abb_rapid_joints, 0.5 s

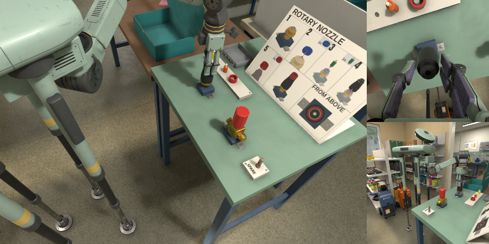R joints -31 111 76 110 66 95 -48, 606 -210 976, 1 0 -100, -58 -81 -1, 46. Torso joints 618. Base. Camera 22 -611 1543, 46 40 -79, 69 -72 4
MoveAbsJ [-30.7,111.3,75.9,110.0,65.6,95.2,-47.7], vmax, fine, tool0;
g_MoveTo 45.7;
Set_torso [617.8];
Set_base [0.0,0.0,0.0];

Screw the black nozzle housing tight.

MoveAbsJ [-30.1,109.6,74.8,109.9,66.7,97.0,-65.6], vmax, fine, tool0;
g_MoveTo 26.7;
Set_base [0.0,0.1,0.0];
